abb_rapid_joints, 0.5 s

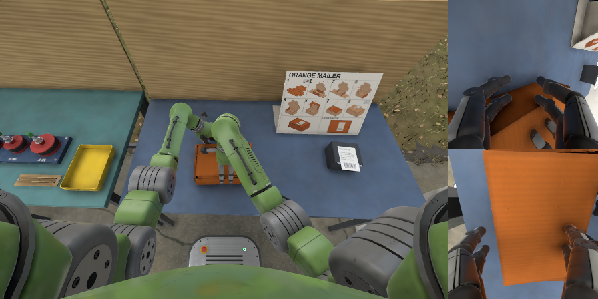R joints -28 -17 63 56 47 -130 73, 434 -5 877, -1 0 -100, 100 3 -1, 126, tips 18 -70 146, 18 77 145, -18 76 146, -18 -71 147. L joints -4 9 47 27 65 -94 115, 576 15 841, 5 -59 -80, -3 -81 59, 40, tips 18 28 147, 18 -28 147, -18 -28 147, -18 28 147. Torso joints 763. Base. Head 0 60. Camera 99 1 1592, 50 0 -87, 0 -100 0
T_ROB_R: MoveAbsJ [-28.3,-16.7,63.1,56.2,47.3,-129.6,73.5], vmax, fine, tool0;
T_ROB_R: g_MoveTo 126.1;
T_ROB_R: Set_thumb [18.4,-70.5,146.4];
T_ROB_R: Set_index [18.4,77.1,145.5];
T_ROB_R: Set_middle [-18.4,76.2,145.7];
T_ROB_R: Set_ring [-18.4,-70.8,146.9];
T_ROB_L: MoveAbsJ [-4.0,8.6,47.4,26.8,65.0,-94.1,115.4], vmax, fine, tool0;
T_ROB_L: g_MoveTo 40.1;
T_ROB_L: Set_thumb [18.3,28.3,146.8];
T_ROB_L: Set_index [18.4,-27.7,147.0];
T_ROB_L: Set_middle [-18.4,-28.3,147.1];
T_ROB_L: Set_ring [-18.4,28.2,146.9];
Set_torso [762.6];
Set_base [0.0,0.0,0.0];
Set_head [0.0,60.1];

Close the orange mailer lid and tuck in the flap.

T_ROB_R: MoveAbsJ [-27.7,-15.7,65.1,52.7,50.8,-133.0,75.6], vmax, fine, tool0;
T_ROB_R: g_MoveTo 123.8;
T_ROB_R: Set_thumb [18.4,-70.3,146.1];
T_ROB_R: Set_index [18.4,69.2,147.1];
T_ROB_R: Set_middle [-18.4,69.0,146.9];
T_ROB_R: Set_ring [-18.4,-69.9,146.3];
T_ROB_L: MoveAbsJ [-4.1,8.1,47.8,27.0,64.9,-94.2,115.7], vmax, fine, tool0;
T_ROB_L: g_MoveTo 40.3;
T_ROB_L: Set_thumb [18.3,28.8,146.2];
T_ROB_L: Set_index [18.4,-27.8,147.0];
T_ROB_L: Set_middle [-18.4,-27.2,146.1];
T_ROB_L: Set_ring [-18.4,28.8,146.6];
Set_base [0.0,-0.1,0.0];
Set_head [0.1,60.0];
